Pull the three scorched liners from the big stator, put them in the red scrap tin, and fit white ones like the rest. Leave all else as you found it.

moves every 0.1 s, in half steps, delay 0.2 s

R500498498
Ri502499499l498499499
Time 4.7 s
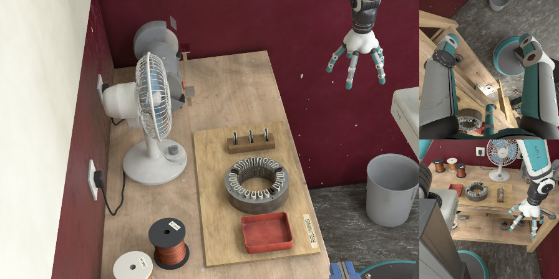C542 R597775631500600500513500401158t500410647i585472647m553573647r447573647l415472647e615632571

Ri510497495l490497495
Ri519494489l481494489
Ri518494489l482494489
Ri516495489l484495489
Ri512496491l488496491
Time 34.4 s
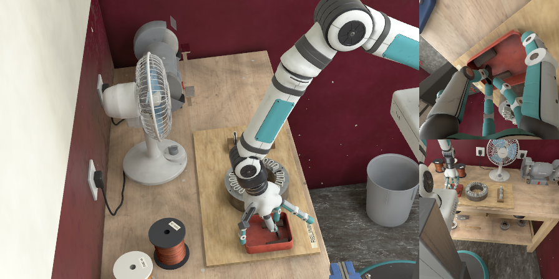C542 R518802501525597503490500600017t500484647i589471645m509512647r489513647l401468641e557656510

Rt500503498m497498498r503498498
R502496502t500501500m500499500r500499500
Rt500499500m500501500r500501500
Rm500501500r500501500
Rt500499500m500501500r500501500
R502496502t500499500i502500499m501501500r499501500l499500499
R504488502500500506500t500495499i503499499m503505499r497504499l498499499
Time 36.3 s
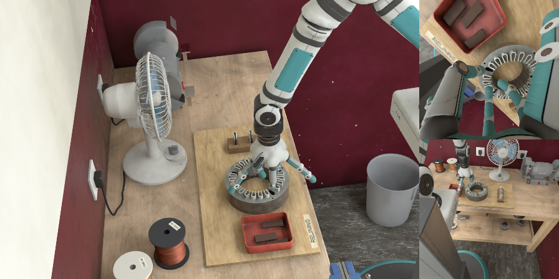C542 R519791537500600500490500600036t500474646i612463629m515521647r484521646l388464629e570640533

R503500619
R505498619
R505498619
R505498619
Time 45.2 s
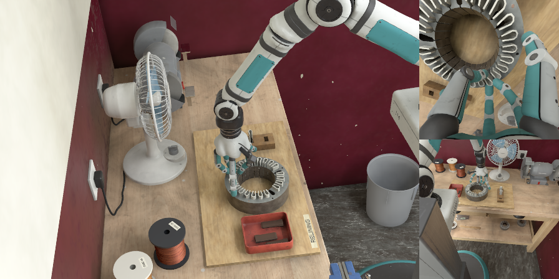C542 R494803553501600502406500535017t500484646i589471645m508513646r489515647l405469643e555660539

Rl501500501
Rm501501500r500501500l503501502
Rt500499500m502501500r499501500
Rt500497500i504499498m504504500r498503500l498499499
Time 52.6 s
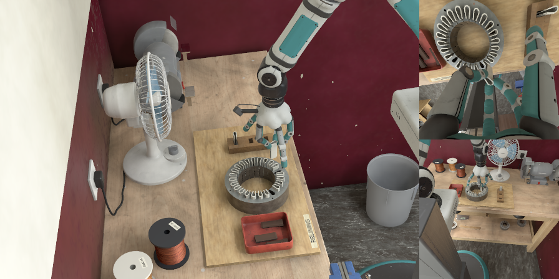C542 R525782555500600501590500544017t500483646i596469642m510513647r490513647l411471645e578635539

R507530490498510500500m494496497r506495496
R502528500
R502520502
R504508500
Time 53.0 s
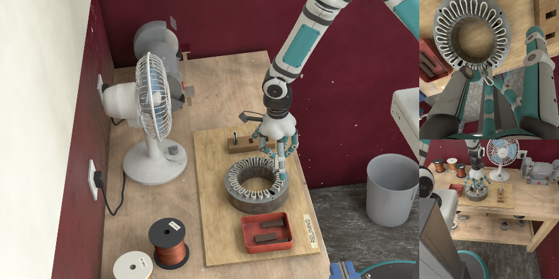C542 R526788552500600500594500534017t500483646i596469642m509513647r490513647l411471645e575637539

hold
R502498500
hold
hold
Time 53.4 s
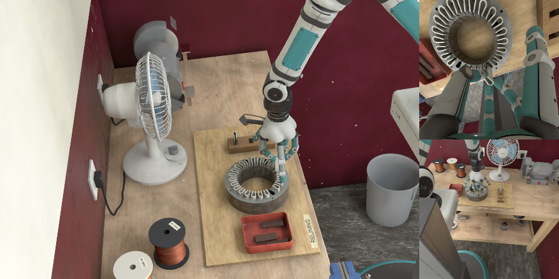C542 R526789552500600500594500534017t500483646i596469642m509513647r490513647l411471645e574638539

hold
R502500502
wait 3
R502500502500498500500
R502502502500496500500
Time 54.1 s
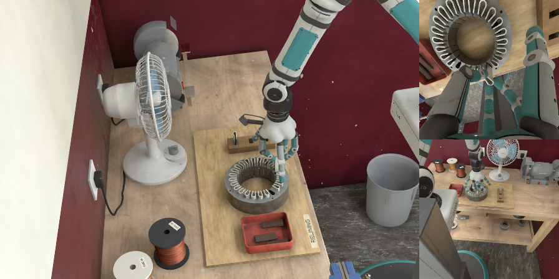C542 R526790552500600500594500534017t500483646i596469642m509513647r490513647l411471645e574638539

R502506502
R502508500
R502508500
R502508500
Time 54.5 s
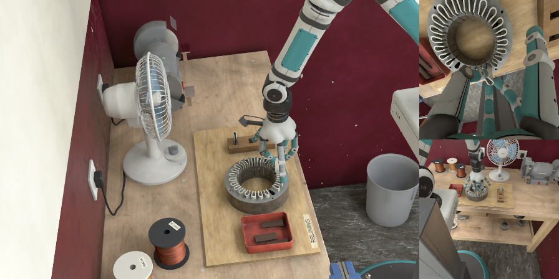C542 R526791552500600500593500536017t500483646i596469642m509513647r490513647l411471645e573639539

hold
hold
hold
R502508500
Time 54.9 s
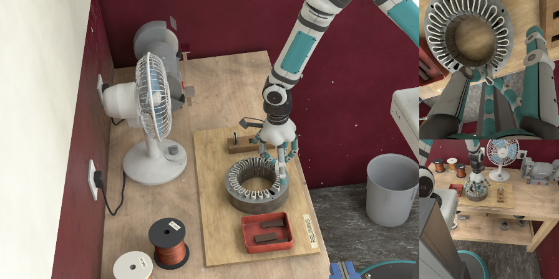C542 R526792552500600500593500536017t500483646i596469642m509513647r490513647l411471645e572640540

R502520500
R500528500
R500532500m495495497
R502532500
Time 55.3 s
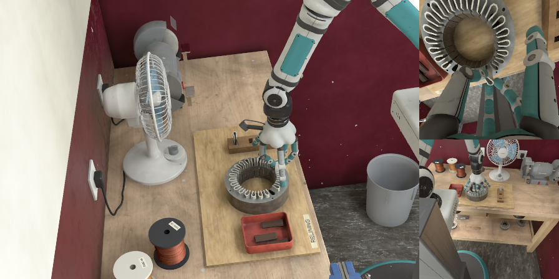C542 R526796552500600500593500536017t500483646i596469642m509513647r490513647l411471645e569642540

R504526502
R502518502
R502512500t500505498m496496498r504497498
Rt500502499m499499499r501499499
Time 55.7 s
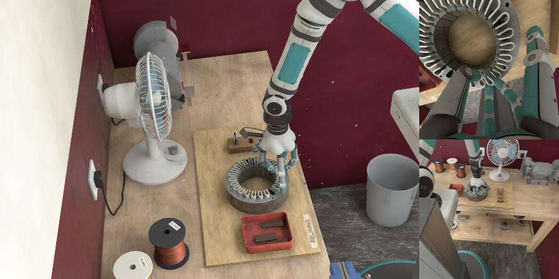C542 R526802552500600500593500536017t500483646i596469642m510513647r490513647l411471645e566646542

Rt500499500m501500500r500501500
Rm501501500
Rt500499500r500501500
Rt500499500m501501500r500501500
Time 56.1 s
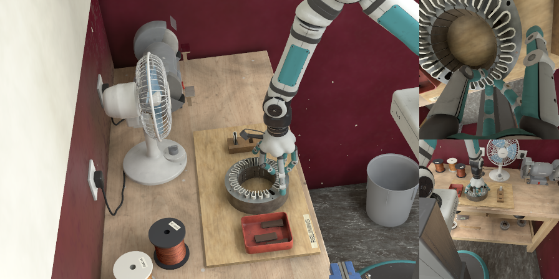C542 R526803552500600500593500536020t500482647i596469642m510514647r489515647l411471645e565647542

Rt500497500i501500499m502503500r498503500l498499499
Rt500493500i506498496m505507500r496506500l491497495
Rt500493500i510497493m506508500r495506500l487496493
Rt500496500i510497492m504505500r497504500l483494490
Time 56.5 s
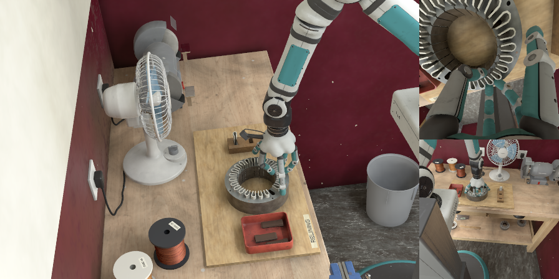C542 R526803552500600500593500536026t500478647i597468641m512517647r488517647l409470644e565647542

Ri508497494l486495490
R502496500i508497493l490497492
R502484500l494498495
R500470502l496499497
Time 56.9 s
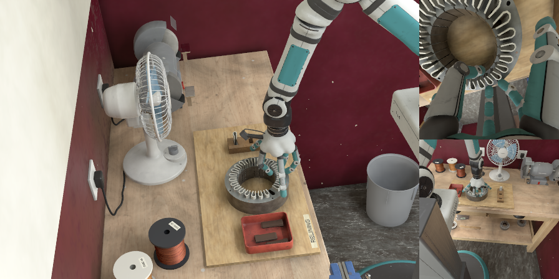C542 R526803552500600500593500536036t500474647i609465633m516521647r485521647l391465633e565647542

R498452506500496500500
R495444512500490500500i501500499
R482456529500476500500i501500499
R468476548500460500500
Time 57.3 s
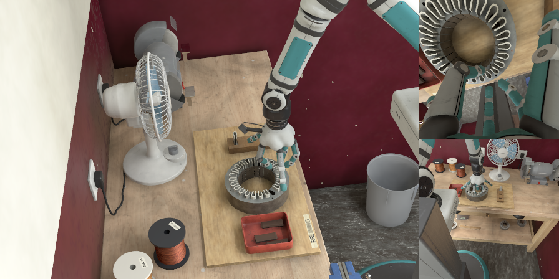C542 R525794554500600500592500539036t500474647i612463630m516521647r485521647l388464630e571641541

R453492569500442500500
R442498584500428500500
R437498592500422500500
R437498594500420500500m499500500
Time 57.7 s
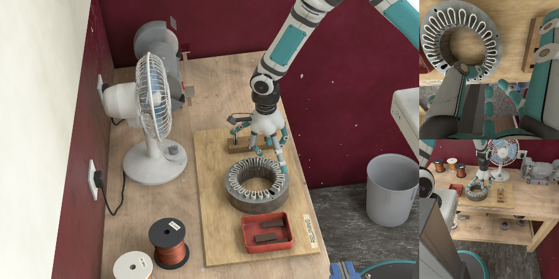C542 R515791567500600500569500573036t500474647i613464629m516521647r485521647l388464630e569644547

R437498594500420500500
R439500588502422502500
R451510573502434502500
R464522555502452500500
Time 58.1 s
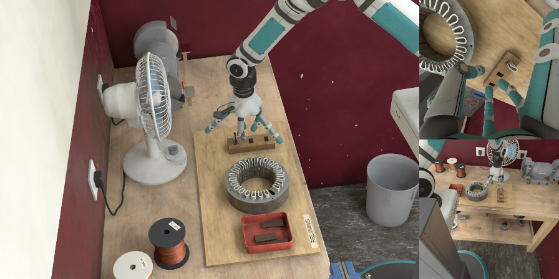C542 R501791587500600500516500599036t500474647i613464629m515522647r485521647l388464630e564655556

R480526531500472500500
R493524512500488502500
R500514502
hold
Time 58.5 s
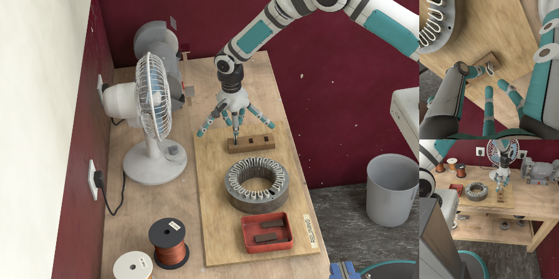C542 R495796595501600499491501600036t500474647i613464629m515522647r485521647l388464630e560663561

hold
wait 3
R502496498
hold
hold
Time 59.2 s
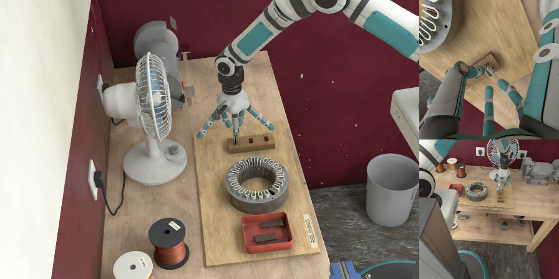C542 R495797595500600500491500600036t500474647i613464629m515522647r485521647l388464630e560664561

R502498498
hold
R502502498t500502499m499498499r501498499
R502508498t500505498i497501503m497496498r503496498l501500501
R500514498t500501499i500499500m500499499r501499499l499500499
R500518498t500503499i498501502m499497499r502498499l501500500
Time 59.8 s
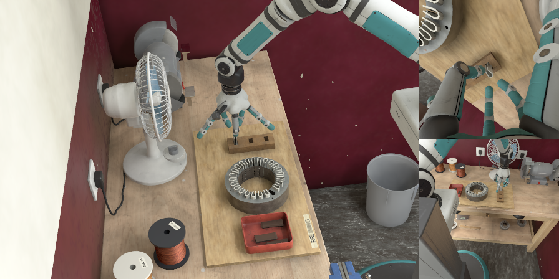C542 R495798595500600500491500600034t500475646i613464629m515521646r485520646l388464630e560664561

R502518498t500498501i501500499m501501501r499501501l499500499
R504516498i501500499r499501501l497499497
R504510500t500500501m500500501r501499501l497499497
R502506500t500504501m498497501r502497501
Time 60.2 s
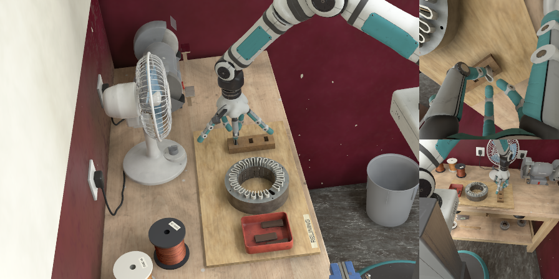C542 R495802595500600500491500600030t500477646i611464631m514519646r486519646l390465632e559667561

Rr503496500
Rt500505500m497496500r503496500
Rt500506500m496495500r504495500
Rt500505500m496495500r503496500
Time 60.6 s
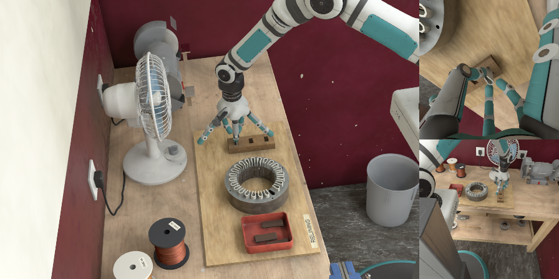C542 R495803595500600500491500600025t500480647i613464629m513517647r488516647l390464632e558668562

Rt500505500m496495500r504495500
Rt500503498i499500500m498497498r502497498
Rt500506496i496501504m496495496r504495496l500500499
Rt500508495i494502505m495494495r505495495l504501503
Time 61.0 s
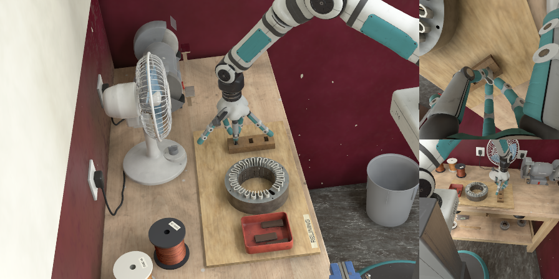C542 R495803595500600500491500600018t500483648i613464629m510514648r490513648l390464632e558668562

Ri494502505l506502505
Ri494502505r504496497l505501504
Ri494502505l503501502
R502490498i494502504
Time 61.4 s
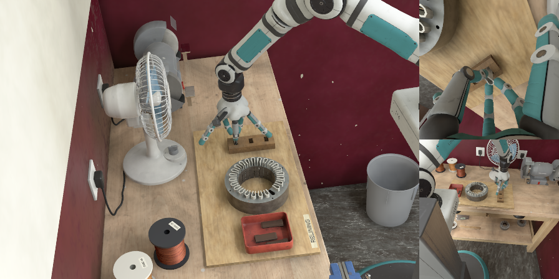C542 R495803595500600500491500600017t500484647i606465635m510514647r490513647l397467638e558668562

R502478498t500507496i494502504m495495496
R502456498i494502504l503501502
R502432500i493502504r505496497l504501503
R504420496500494500500
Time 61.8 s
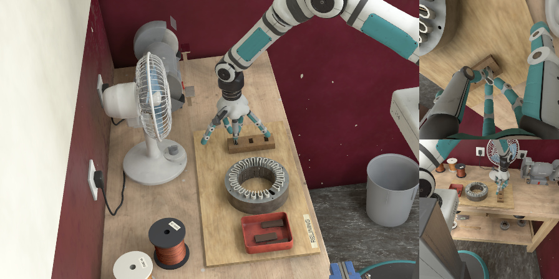C542 R495800595500600500491500600017t500484646i600468639m510514647r490513647l400467639e560665561

R507422492500486500500i495502503l502501501
R509440481500470500500t500506497i495502502l498500499
R514466467500446498500
R517488453500426498500
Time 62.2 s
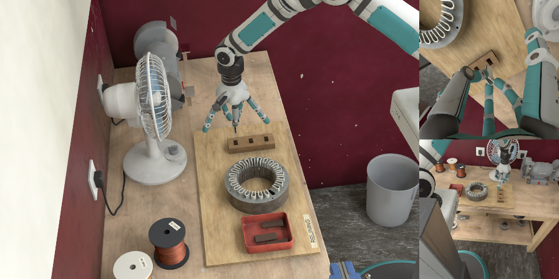C542 R495784594499600500484500599017t500484646i593470643m511514647r490513647l404469643e565654557

R522496443500410500500
R525496440500402500500
R525498440500402500500
R525498440500402500500
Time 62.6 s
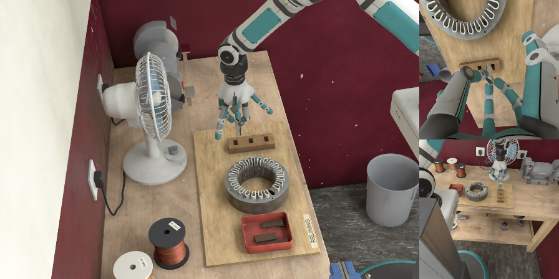C542 R499782583500600500432500573017t500484646i589471645m511514647r490513647l401468641e567648552

R525498440498400500500
R527498440498400500500
R527500440500400500500
R524498442500400500500
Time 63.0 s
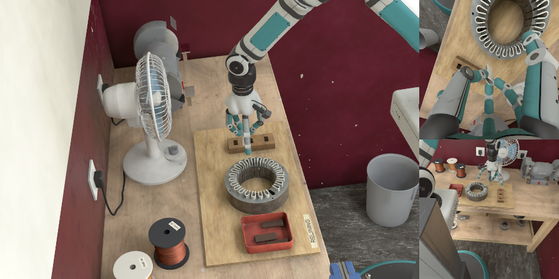C542 R504782570500600500400500507017t500484646i590471645m511514647r490513647l401468641e570643546

R525498440500400498500
R525498440500400500500
R524498442498400500500
R524498442498400500500
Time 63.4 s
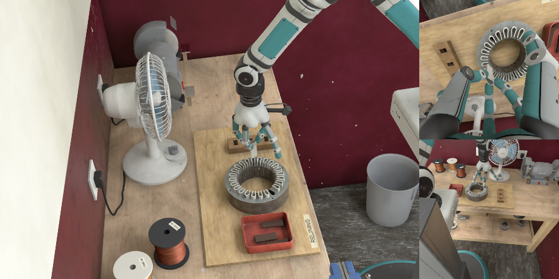C542 R509782557500600500423500436017t500484646i590471645m511514647r490513647l401468641e572640539

R525498440500400500500
R526498442500400500500
R526498442498402500500
R522500447498410500500
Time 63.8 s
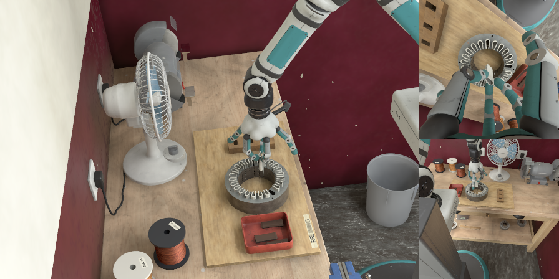C542 R514782544500600500488500401017t500484646i590471645m511514647r490513647l401468641e574636533

R519502455500424500500
R514510469500444500500
R509524483498468500500
R507532492498486500500
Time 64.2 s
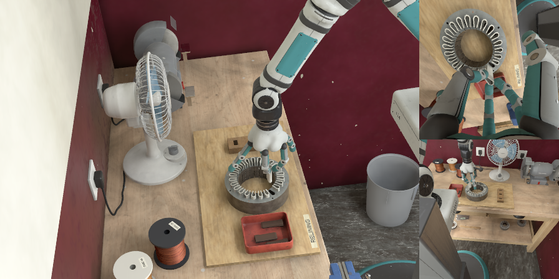C542 R519782533500600500549500413017t500484646i590471645m511514647r490513647l401468641e575635528

R502530500
R502520502
hold
hold
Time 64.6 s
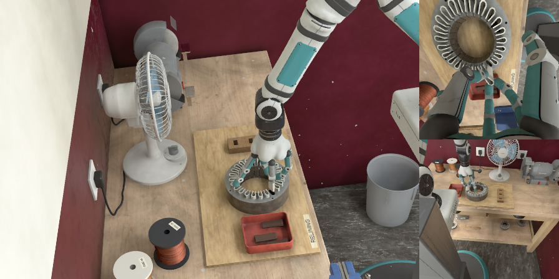C542 R520789531501600500557499418017t500484646i590471645m511514647r490513647l401468641e571639528

Rm494495497r506496497
hold
hold
hold
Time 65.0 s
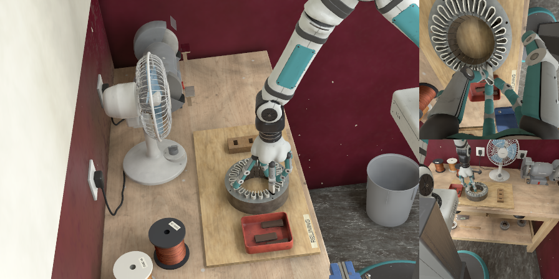C542 R520789531500600499557499418017t500484646i590471645m511514647r491513647l401468641e571639528

R502500504
hold
hold
hold
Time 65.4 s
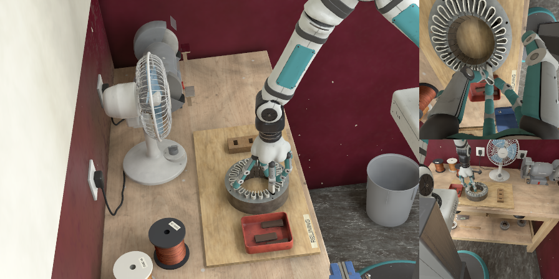C542 R520789532500600499557499418017t500484646i590471645m511514647r491514647l401468641e571639528

R502500500500504500500
R502502500500506498500
R502506500500504498500
R502508502m493494495
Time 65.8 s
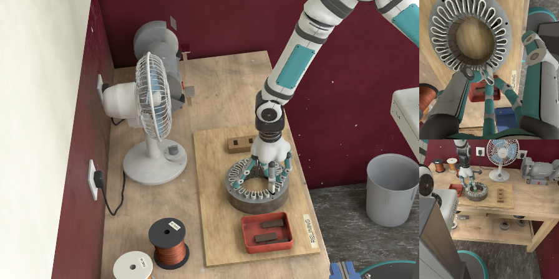C542 R520790532501600499556499417017t500484646i590471645m511514647r491514647l401468641e571639528

R502508502
R502508502
hold
hold
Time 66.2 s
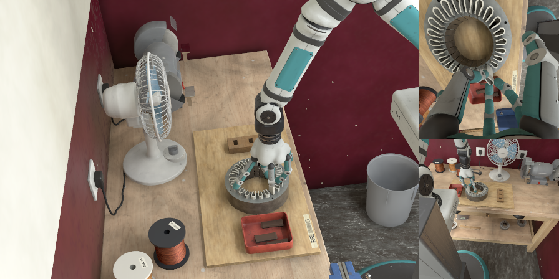C542 R520792532501600500555499416017t500484646i590471645m510514647r491513647l401468641e569641529

hold
R502508500
R502520500
R500530502
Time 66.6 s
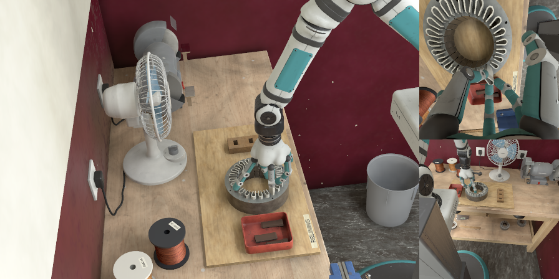C542 R520792532501600500555499416017t500484646i590471645m510514647r491513647l401468641e568641529

R500532502
R502530502
R500526500
R502520500
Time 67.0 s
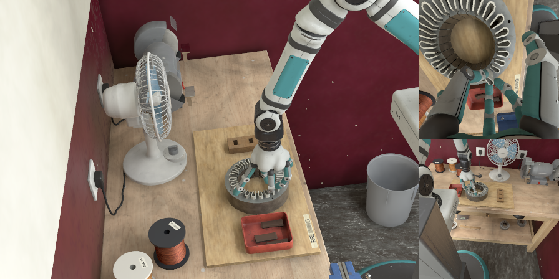C542 R519799532502600500555499416017t500484646i590471645m510514647r491513647l401468641e564646529

R502512500t500504498m495496497r504496497
Rt500501499m498499499r501499499
Rt500499500m500500499r499500500
Rm500501500r499501500
